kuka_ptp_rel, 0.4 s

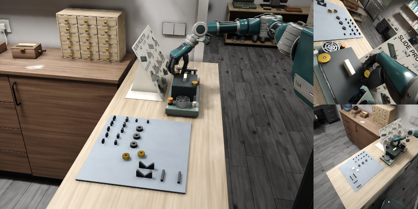R joints 108 106 -113 97 102 -51 -30, 404 -521 136, 2 0 -100, 96 27 2, 31, tips 16 24 124, 24 70 125, 6 70 125, -10 40 66, -21 39 59. Torso joints 772. Base. Camera 673 781 695, -11 -87 -49, -99 12 2

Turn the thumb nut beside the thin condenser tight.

PTP_REL {A1 -0.02, A2 -0.42, A3 -0.11, A4 -1.20, A5 0.81, A6 -0.02, A7 -1.07}
GRIP(32.2)
